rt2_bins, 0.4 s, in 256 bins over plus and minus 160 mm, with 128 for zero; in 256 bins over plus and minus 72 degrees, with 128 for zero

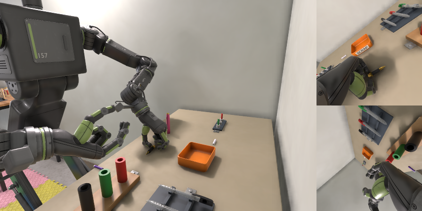R 512 -145 951, 19 88 43, 29 37 -88, 34, tips 15 22 124, 24 71 126, 6 72 125, -10 40 66, -22 39 59. L 479 68 755, 0 -6 -100, -100 -3 0, 12, tips 17 -27 106, 17 -66 107, 6 -43 74, -10 -40 66, -21 -39 60. Base. Camera 786 -435 1087, -47 84 -27, 88 48 -4

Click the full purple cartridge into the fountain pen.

0 128 128 128 128 128 128 164 128 128 128 128 128 128 128 128 128 128 128 128 128 128 128 128 127 130 128 128 128 234 128 123 128 129 133 129 128 128 128 128 128 128 128 128 128 128 128 128
